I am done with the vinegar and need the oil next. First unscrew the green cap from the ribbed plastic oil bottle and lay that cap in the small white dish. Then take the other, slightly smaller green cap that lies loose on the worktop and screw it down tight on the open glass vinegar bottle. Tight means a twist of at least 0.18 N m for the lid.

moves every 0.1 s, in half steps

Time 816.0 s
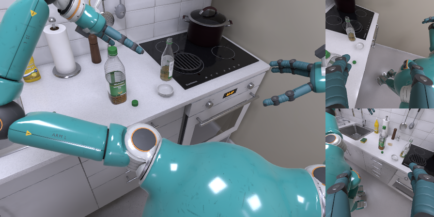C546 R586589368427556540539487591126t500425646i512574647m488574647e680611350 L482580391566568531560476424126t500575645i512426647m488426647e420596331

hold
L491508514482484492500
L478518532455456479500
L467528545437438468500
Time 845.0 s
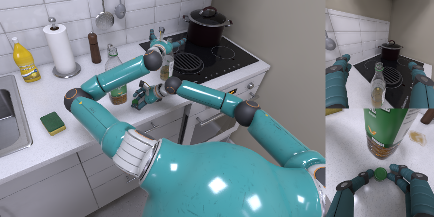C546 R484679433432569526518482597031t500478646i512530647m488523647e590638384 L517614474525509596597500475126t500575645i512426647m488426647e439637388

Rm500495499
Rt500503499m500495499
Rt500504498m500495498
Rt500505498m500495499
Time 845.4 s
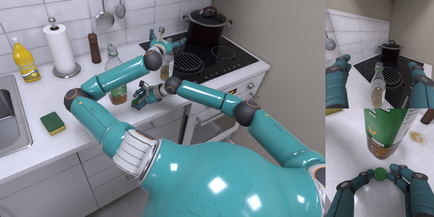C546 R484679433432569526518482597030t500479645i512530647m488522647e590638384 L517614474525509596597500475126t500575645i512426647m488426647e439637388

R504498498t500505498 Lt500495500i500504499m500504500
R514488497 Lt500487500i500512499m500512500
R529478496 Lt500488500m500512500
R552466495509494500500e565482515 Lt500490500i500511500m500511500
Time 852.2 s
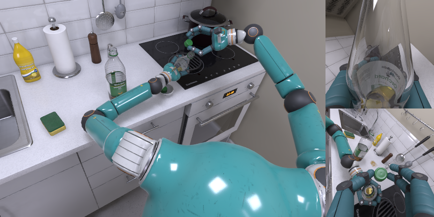C546 R539611454408535520492435575029t500480645i512530647m488523647e632623386 L542647480564490576569552449000t500508641i512490642m488492642e449662386

R508508494506502499500 L500496500499500503500i500506498m500511496
R519520481515506499500
R527530474522510499500
R526536477527510499500
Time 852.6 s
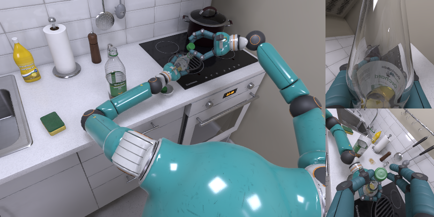C546 R542614452409533526494429571029t500480645i512530647m488523647e640628383 L542647480564490576568552449000t500508641i512490641m488492641e449662386

R518538483527510499500
R511538492527510499500e541530478
R506530499520508499500e526520484
R501518506509504500500
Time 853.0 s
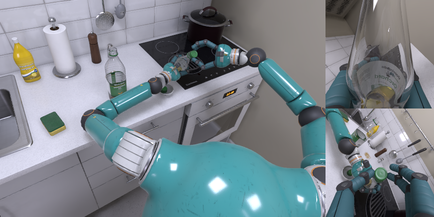C546 R546623450412527540499416555029t500480645i512530647m488523647e648635379 L542647480564490576568552449000t500508641i512490641m488492641e449662386

R497506511
R497502511
R498498510497498499500
R499496512492498498500
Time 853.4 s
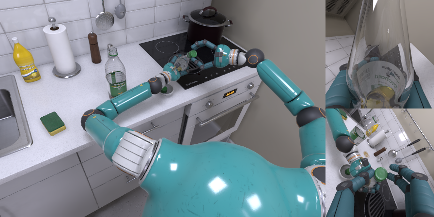C546 R546623452412526540499416554029t500480645i512530647m488523647e647636379 L542647480564490576569552449000t500507641i512490641m488492641e449662386

R499496512485496497500 L501498497
R499498512476494497500
R500498509471492497500
R499500507471492497500
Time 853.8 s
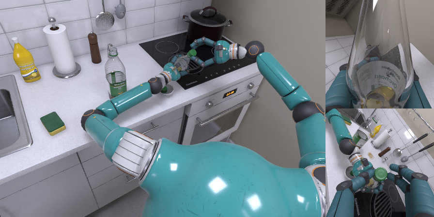C546 R545623454411534531495426567029t500480645i512530647m488523648e642632382 L542647480564490576569552449000t500508641i512490641m488492641e449662386

R498502505478494498500
R496506502487496498500 Li500506499m500509497
R498508501495498498500
R498510501
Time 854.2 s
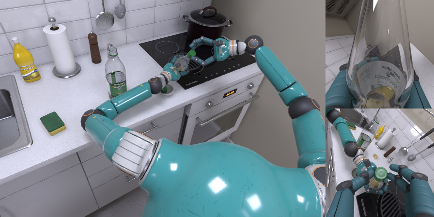C546 R545624454411539524491434574029t500480645i512530647m488523647e638629384 L542648480564491576569552449000t500508641i512490641m488492641e449662386

R499508503
R499506503
hold
hold
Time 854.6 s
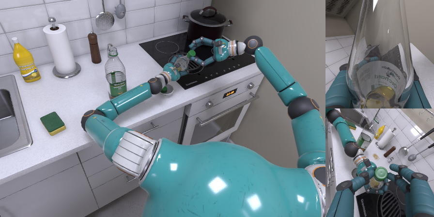C546 R545624455411539524491434574029t500480645i512530647m488523647e637630384 L542648480564490576569552449000t500508641i512489642m488493641e449662386

R500502500t500499501m500497499
R500500500505498497500t500500501m500499500
R500500500534488482500t500499500i500501500m500501500
R497500499564478463500t500499499i500503500m500503500
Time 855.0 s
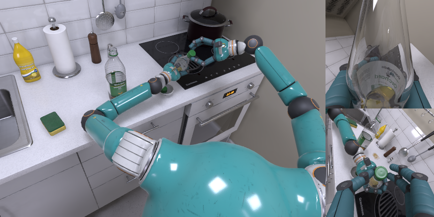C546 R545624455412541524485427567031t500479646i512530647m488523647e637629384 L542647480564490576569552449000t500507641i512489642m488493641e449662386

R496498497578470454500t500497499i500504500m500504500e499470503
R497498499581466452500t500496500i500505500m500505500
R498498501578462451500t500488500i500507500m500509499
R497498499575460449500t500487500i500503500m500507499
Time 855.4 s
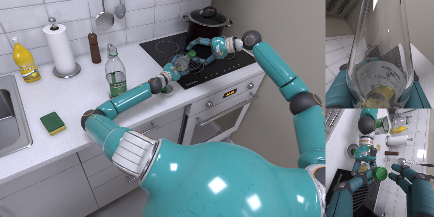C546 R545624455421552531448415510042t500473645i512535647m488529647e636624385 L543647480564490576568552449000t500508641i512489642m488493641e449662386

R496498500572458448500t500491500i500499500e490464503
R496500500569454447500t500498500i500496500
R497498499567452446500 Lt500478487i500507498m500508498
R496500500566450445500
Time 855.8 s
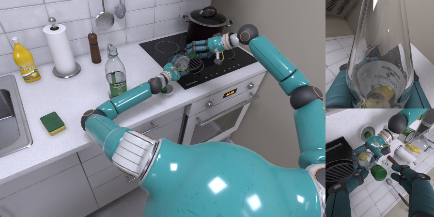C546 R544624455431563536429451450051t500465645i512534647m488533647e634617385 L542647480564490576569552449000t500507641i512489642m488492641e449662386

R496500500561448445500
R496500500559446441500
R496498500557442440500
R496500500552442441500e478464501
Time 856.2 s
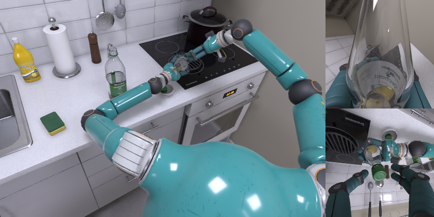C546 R544625456444572541449509414051t500466645i512533647m488533647e629611386 L542647480564490576569552449000t500507641i512490642m488492641e449662386

R497500499548440441500
R498500501545438440500
R496500502542436439500
R496500500540434438500
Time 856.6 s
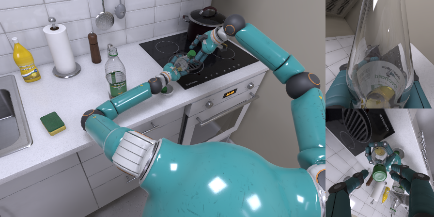C546 R544625456458579544505550414051t500466645i512533647m488533647e623604386 L542647480564490576569552449000t500507641i512490642m488492641e449662386

R496500497535432438500
R497500499532436440500
R497500499519460463500
hold
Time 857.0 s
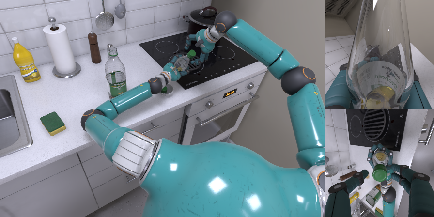C546 R543625456470584546558554439051t500466645i512533647m488533647e617600385 L542647480564490576569552449000t500507641i512490642m488492641e449662386

R502500499
R502500499500500500500
hold
hold
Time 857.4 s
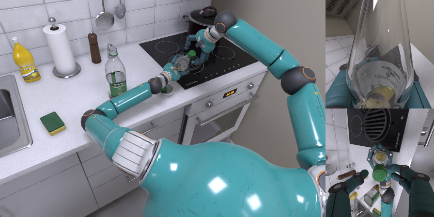C546 R544625456471584546559554440051t500466645i512533647m488533647e617600385 L542647480564490576569552449000t500507641i512490642m488492641e449662386

R506492499t500504500i500496500m500496500e506488494
R512486496i500495500m500495500e511486494
R509488495t500504500i500495500m500495500
R504498498t500504500i500495500m500495500
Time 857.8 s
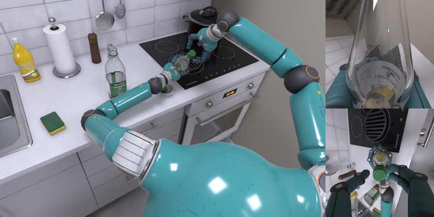C546 R545623456471584546559554440044t500469645i512530647m488530647e619598385 L542647480564490576569552449000t500507641i512490642m488492641e449662386

Rt500504500i500495500m500495500
Rt500504500i500495500m500495500
Rt500504500i500495500m500495500
Rt500504500i500495500m500495500
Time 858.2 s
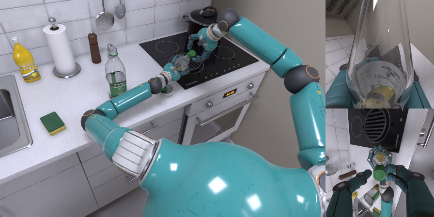C546 R545623456471584546559554440033t500474645i512524647m488524647e619598385 L542647480564490576569552449000t500507641i512490642m488492641e449662386

Rt500504500i500495500m500495500
Rt500504500i500495500m500495500
R499500498499504503500t500499500i500495500m500498500
R500500500494520510500i500495500m500500499
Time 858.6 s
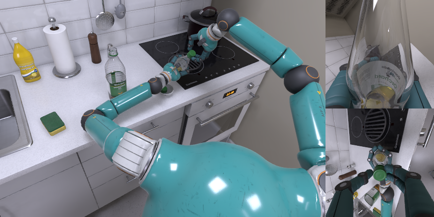C546 R545623456471584546558554439026t500476645i512518647m488521647e619598385 L542647480564490576569552449000t500507641i512490642m488492641e449662386

R500500500487538523500i500495500
R499500498479562536500t500507498i500496498m500494498
R499500498470580546500t500520493i500487494m500484495
R497500499467586549500t500530486i500480490m500474490
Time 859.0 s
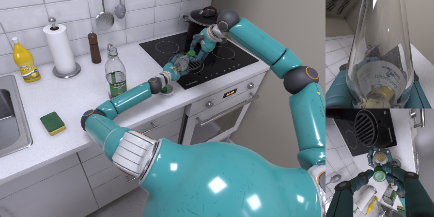C546 R545623456471584546513551415021t500478645i512513646m488520646e619599385 L542647480564490576569552449000t500507641i512490642m488492641e449662386

R497498499468588551500t500525489i500483492m500477491
R499498498470588550500i500483492m500476491e500498500
R499498498470588550500t500527487i500481491m500474489
R500498500468588551500t500530485i500479490m500471488
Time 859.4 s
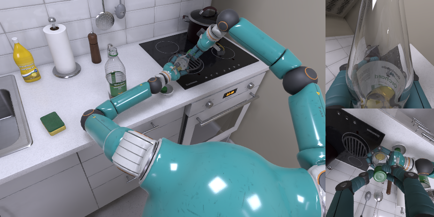C546 R545623456470583547443524421020t500480644i512512645m488520646e619599385 L542647480564490576569552449000t500507641i512490642m488492641e449662386

R498500501466590552500
R498498501468590551500
R498496501469590548500m500471487e497500499
R500498500468588551500 L501498497502498504500
